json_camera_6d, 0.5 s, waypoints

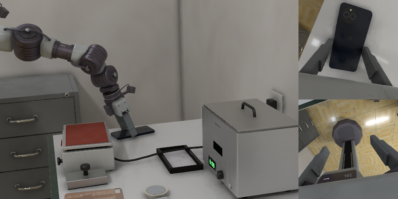R -473 -113 1371, 4 96 26, 22 24 -94, 104. L -73 113 1762, 36 85 39, 46 21 -86, 71. Camera 573, -4 -97 -26
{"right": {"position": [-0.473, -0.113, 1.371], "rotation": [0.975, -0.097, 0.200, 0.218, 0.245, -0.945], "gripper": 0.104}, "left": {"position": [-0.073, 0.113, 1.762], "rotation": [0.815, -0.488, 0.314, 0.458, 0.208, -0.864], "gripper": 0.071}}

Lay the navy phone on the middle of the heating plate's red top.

{"right": {"position": [-0.473, -0.113, 1.371], "rotation": [0.975, -0.099, 0.200, 0.218, 0.244, -0.945], "gripper": 0.104}, "left": {"position": [-0.100, 0.032, 1.697], "rotation": [0.914, -0.369, -0.167, -0.073, 0.256, -0.964], "gripper": 0.062}}
